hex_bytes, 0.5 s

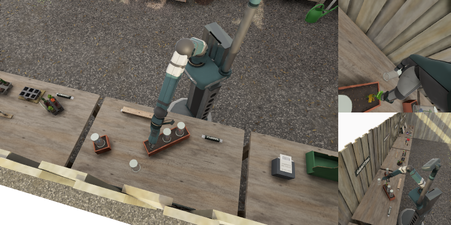R -75 1154 386, -13 99 3, -31 -1 -95, 51, tips 15 2 124, 15 92 125, 6 44 74. Base. Camera 1376, 2 89 46, 100 -2 0

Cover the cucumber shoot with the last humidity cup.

585CB69A77C064C663781800800800800800800800800800800800800
